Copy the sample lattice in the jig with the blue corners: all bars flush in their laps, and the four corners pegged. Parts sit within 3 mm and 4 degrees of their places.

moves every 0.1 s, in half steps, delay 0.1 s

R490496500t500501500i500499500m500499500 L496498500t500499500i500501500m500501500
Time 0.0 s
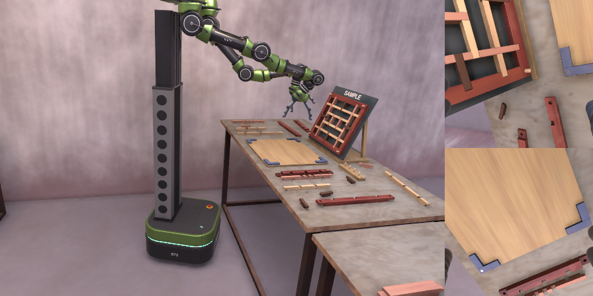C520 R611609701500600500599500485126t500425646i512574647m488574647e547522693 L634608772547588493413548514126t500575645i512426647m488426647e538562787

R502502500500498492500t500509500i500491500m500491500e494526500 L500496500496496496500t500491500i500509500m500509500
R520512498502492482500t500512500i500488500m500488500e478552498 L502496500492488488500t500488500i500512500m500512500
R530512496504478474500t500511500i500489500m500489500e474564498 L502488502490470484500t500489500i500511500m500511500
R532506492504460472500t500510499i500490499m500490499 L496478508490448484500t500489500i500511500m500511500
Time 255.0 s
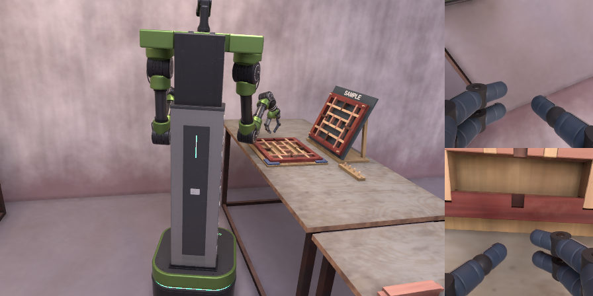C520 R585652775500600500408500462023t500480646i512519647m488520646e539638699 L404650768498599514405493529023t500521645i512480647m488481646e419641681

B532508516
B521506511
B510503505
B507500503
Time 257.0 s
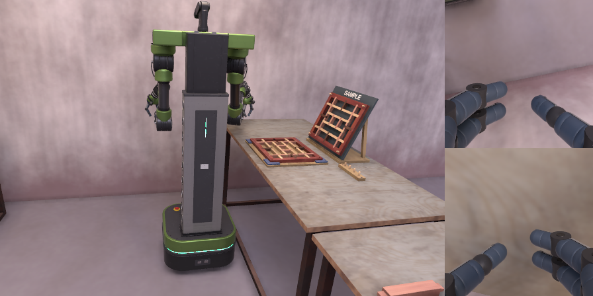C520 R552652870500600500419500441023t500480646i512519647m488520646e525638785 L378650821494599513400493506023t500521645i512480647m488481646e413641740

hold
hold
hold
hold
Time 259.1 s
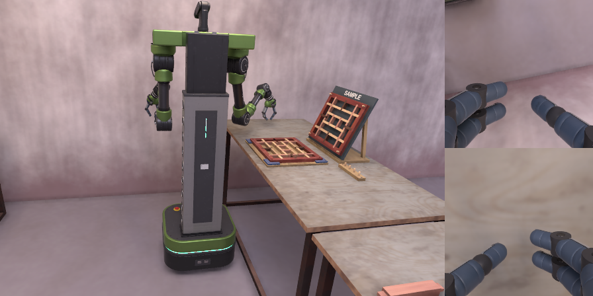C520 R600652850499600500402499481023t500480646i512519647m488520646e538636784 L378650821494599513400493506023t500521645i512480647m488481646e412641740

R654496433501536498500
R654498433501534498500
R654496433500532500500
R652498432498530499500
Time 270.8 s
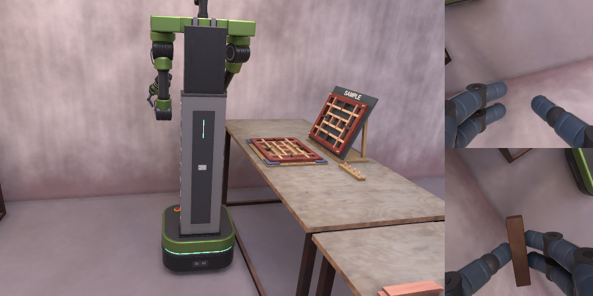C520 R454635875505600504474505403009t500487645i512512646m488513646e495611787 L385633823496599514401494515023t500521645i512480647m488481646e412624738

B470515432
B468516427
B467516425
B467516426
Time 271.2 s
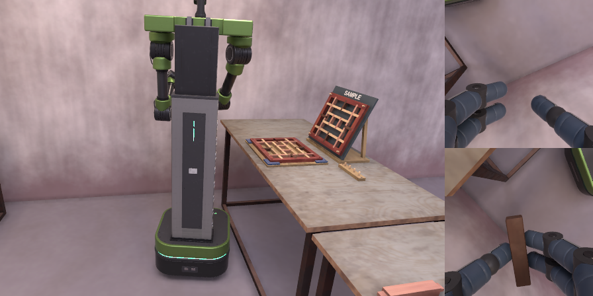C520 R481635861506600503455505411009t500487645i512512646m488513646e503610766 L402633824498599514407493535023t500521645i512480647m488481646e412624736

B468515430
B471514437
B476512446
B481509456
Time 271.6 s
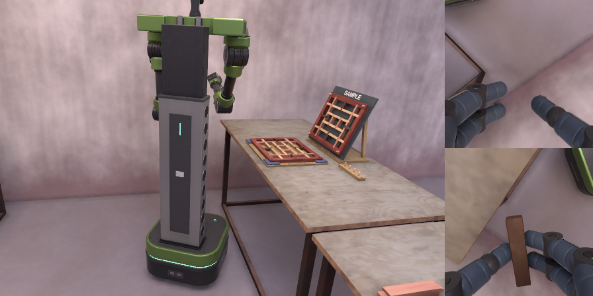C520 R503635842506600502438505422009t500487645i512512646m488513646e506610747 L418632822501599515415493553023t500521645i512480647m488481646e410624734

B486506469
B493503483
B497500492
B498495488
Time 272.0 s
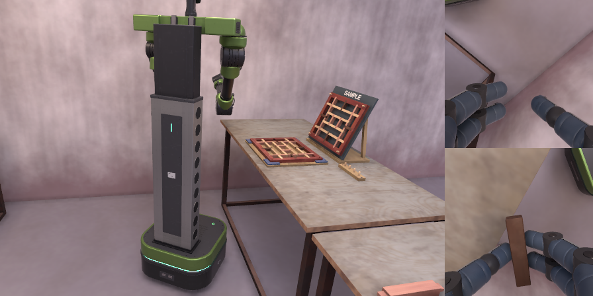C520 R511635834507600501432505427009t500487645i512512646m488513646e506610740 L425632821503599514420493560023t500521645i512480647m488481646e410624734

B496491475
B493486460
B490482448
B488479439
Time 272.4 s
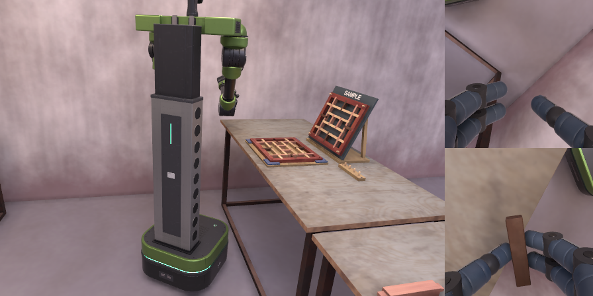C520 R526635825507600500426505433009t500487645i512512646m488513646e515611729 L439633819504599514426494567023t500521645i512480647m488481646e419624734

B487477431
B486476426
B485475425
B485475426
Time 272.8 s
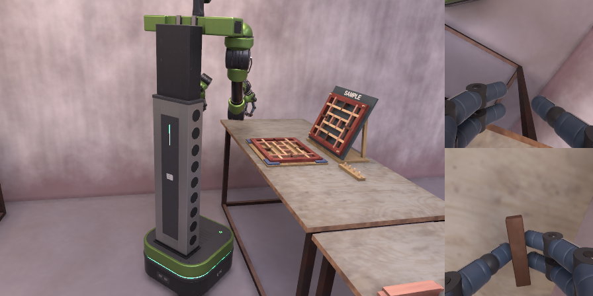C520 R560635798507600499414505450009t500487645i512512646m488513646e529610706 L473633810507599513441494581023t500521645i512480647m488481646e436624731

B486476430
B488479436
B490482445
B492486457
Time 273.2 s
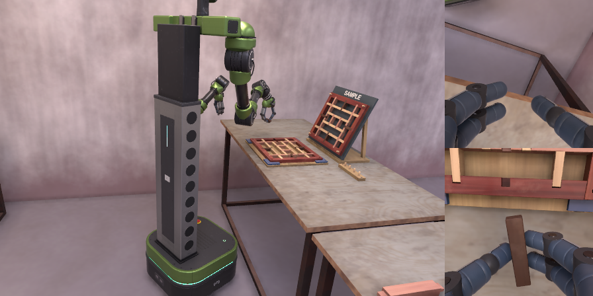C520 R585635765506600498405505468009t500487645i512512646m488513646e536610683 L504632794509599511459493591023t500521645i512480647m488481646e450624725

B495490470
B497494483
hold
hold
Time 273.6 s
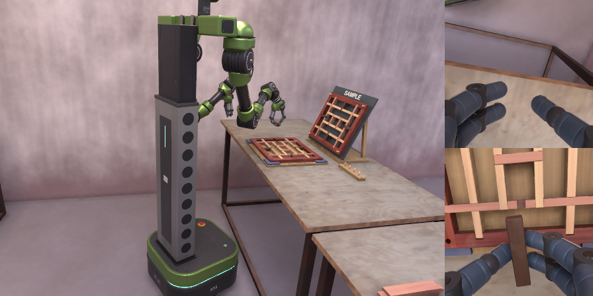C520 R594635751506600498403505476009t500487645i512512646m488513646e538610675 L514632787510599511466493594023t500521645i512480647m488481646e454624723

hold
hold
hold
hold
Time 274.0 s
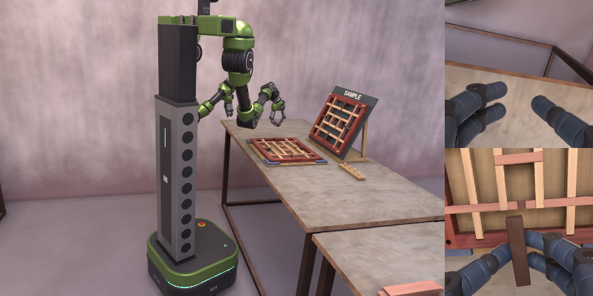C520 R593635752506600497403505476009t500487645i512512646m488513646e538610676 L514633788510599510466494594023t500521645i512480647m488481646e454624723

R499506499
R499520501
R500552506
R498582510500498500500
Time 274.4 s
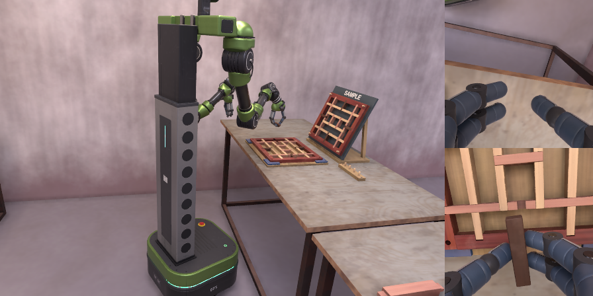C520 R593637752506600497403505476009t500487645i512512646m488513646e537611675 L514633787510599511466493594023t500521645i512480647m488481646e454624723

R498602513
R498606513
R498584510
R499554504501498499500
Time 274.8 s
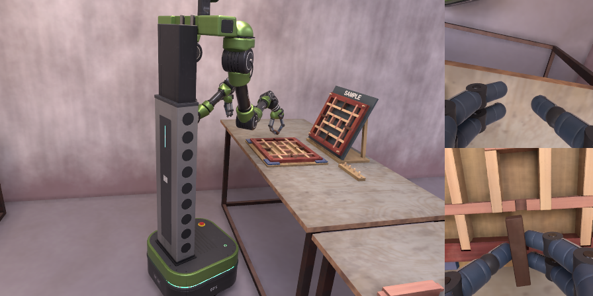C520 R593654754506600497403505475009t500487645i512512646m488513646e537612674 L514633787510599511466493594023t500521645i512480647m488481646e454624723

R499526501
hold
R499502499
hold
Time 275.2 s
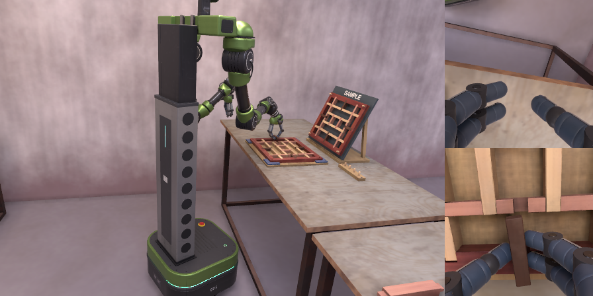C520 R593659755507600497404506474009t500487645i512512646m488513646e536612674 L514633787510599511466493594023t500521645i512480647m488481646e454624723

hold
R500498486500506500500
R503498475500512500500i500487494m500488495
R503498475
R503496483
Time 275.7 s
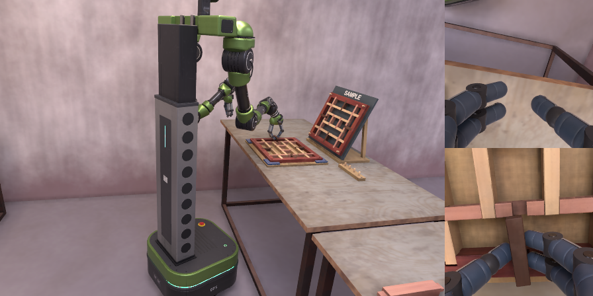C520 R593659753506600497403506478009t500487645i512512646m488513646e536613672 L514633787510599510466494594023t500521645i512480647m488481646e454624723

hold
hold
hold
R497500497499502499500
R497500497499504499500
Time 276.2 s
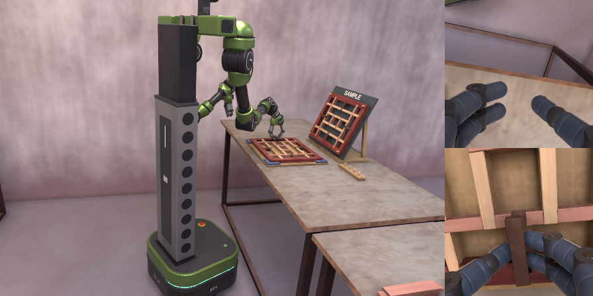C520 R594659752506600497402506479009t500487645i512512646m488513646e536613672 L514633787510599511466493594023t500521645i512480647m488481646e454624723

R497504497
R499506499
R499506501
R499506504501500501500
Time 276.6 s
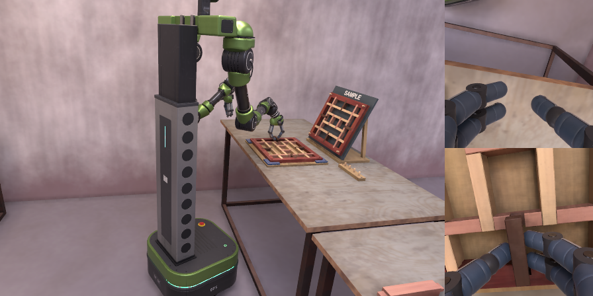C520 R594660752507600496402506481009t500487645i512512646m488513646e536613672 L514633787510599511466493594023t500521645i512480647m488481646e454624723

R499510501504500501500
R497514497508500503500
R497512494
R496508493
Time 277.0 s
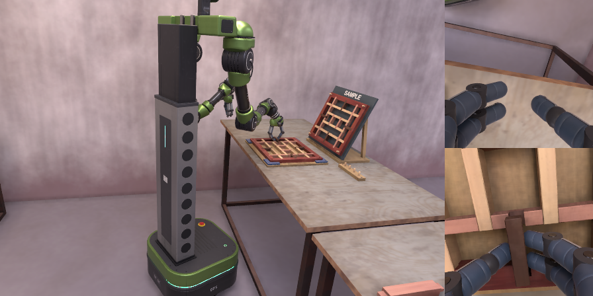C520 R593662752506600499402505481009t500487645i512512646m488513646e536613671 L514633787510599511466494594023t500521645i512480647m488481646e454624723

R496504496503500503500
R496502496498500507500
R499504499497500514500
R503506500495500518500
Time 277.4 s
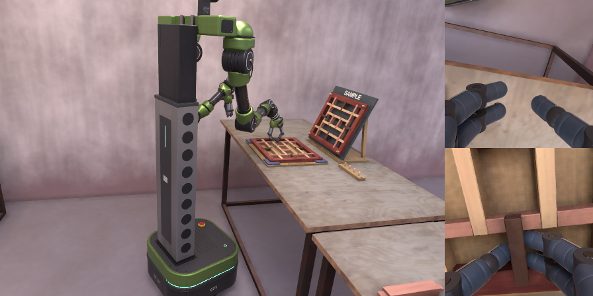C520 R593663752503600500402503481009t500486645i512512646m488513646e536613671 L514633787510599511466493594023t500521645i512480647m488481646e454624723

R504508499497500517500
R506508497
R503508497500500503500
R500506497
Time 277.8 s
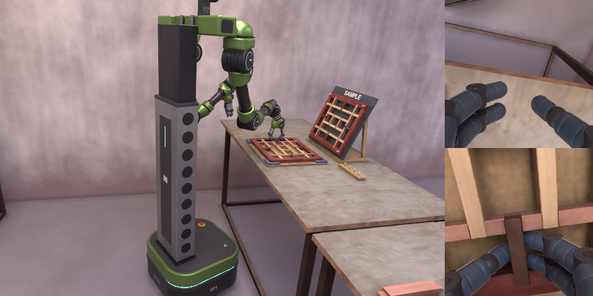C520 R593664752495600498402494481009t500486645i512512646m488513646e539612673 L514633787510599511466493594023t500521645i512480647m488481646e454624723

hold
hold
hold
Rt500506498i500494498m500495498
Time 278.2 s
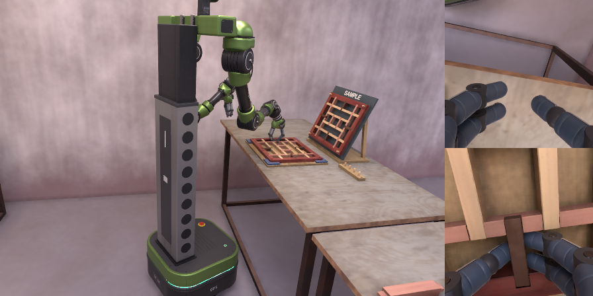C520 R593664752495600498402495481009t500486645i512512646m488513646e538612673 L514633787510599511466493594023t500521645i512480647m488481646e454624723

Rt500499500i500499500m500499500
Rt500498500i500501500m500501500
Rt500497500i500502500m500502500
Rt500496500i500503499m500504499
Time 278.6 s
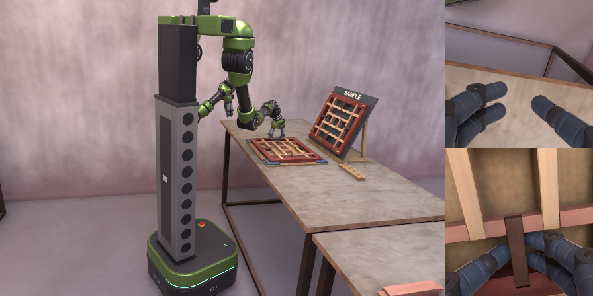C520 R593664752495600498402495481012t500485645i512514646m488514646e538612673 L514633787510599511466493594023t500521645i512480647m488481646e454624723

Rt500495501i500504500m500504500
Rt500495501i500503500
Rt500495501
R499496499t500494501
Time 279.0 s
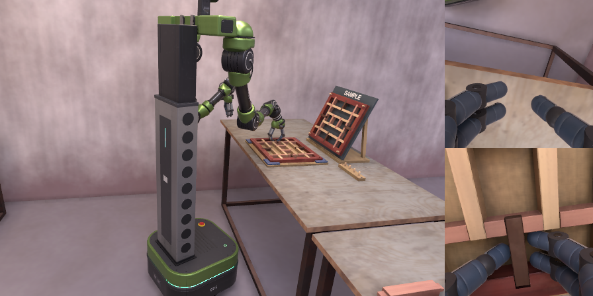C520 R593664752495600498402495481018t500483645i512517646m488518646e538612673 L514632787510599511466493594023t500521645i512480647m488481646e454624723

R499488499
R501474496
R506456492500502500500t500499500
R519444476500506500500t500501500
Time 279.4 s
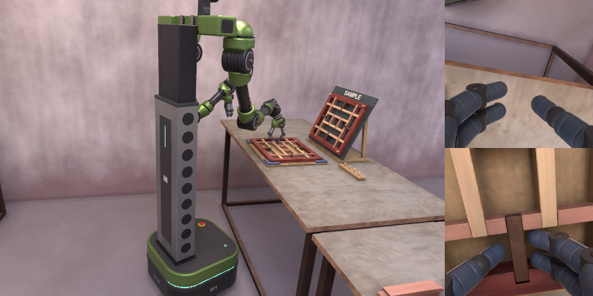C520 R594661751495600498402495481023t500478646i512517646m488518646e539612673 L514633787510599511466493594023t500521645i512480647m488481646e454624723

R537440455500510500500i500501500
R559444429500516500500i500502500
R579456404501522501500m500501500
R595470385501526501500m500501501
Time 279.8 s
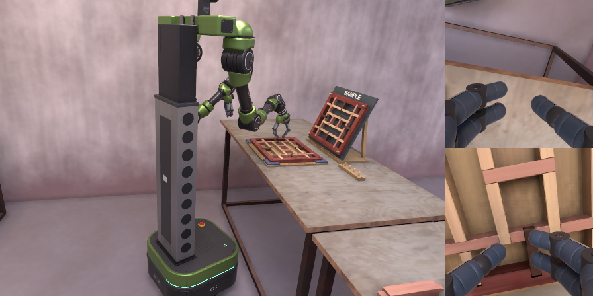C520 R602652742495600499401495489022t500479645i512519646m488518646e541613669 L514633787510599510466494594023t500521645i512480647m488481646e454624723

R604484377500528500500
R608492373500530500500
R607498371501530499500
R607498371501530499500
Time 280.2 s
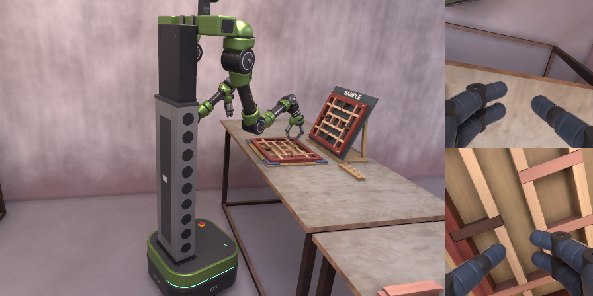C520 R620650721494600501400494506023t500479645i512519646m488519647e547614662 L514632787510599511466494594023t500521645i512480647m488481646e454624723

R607498371501530499500
R608498373500530497500
R608498373500530497500
R608500373500528497500
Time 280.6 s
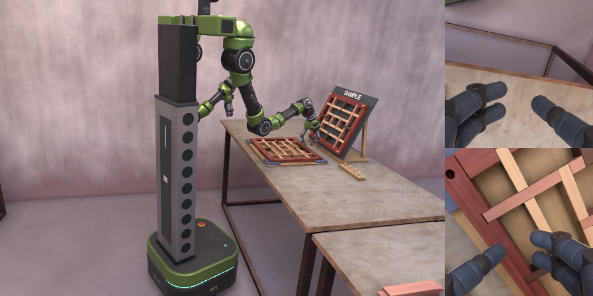C520 R639650700495600503403495524023t500479645i512519646m488519647e554613656 L514632787510599511466493594023t500521645i512480647m488481646e454624723

R607498371501526499500
R605498373500526500500
R605498373501526499500
R605498373500524497500
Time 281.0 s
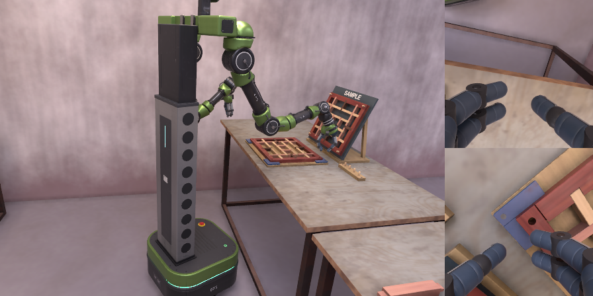C520 R657650679495600504408494538023t500479645i512519646m488519647e565609651 L514632787510599511466493594023t500521645i512480647m488481646e454624723

R605498376500524497500
R596496384500520497500
R582496401500518497500
R560496424500512497500
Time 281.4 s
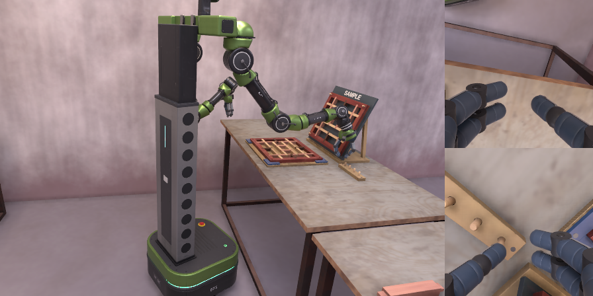C520 R674650659496600505413494549023t500479645i512519646m488519647e577601646 L514632787510599511466493594023t500521645i512480647m488481646e454624723

R537496452499508499500
R517496475
R507496490
R500498497
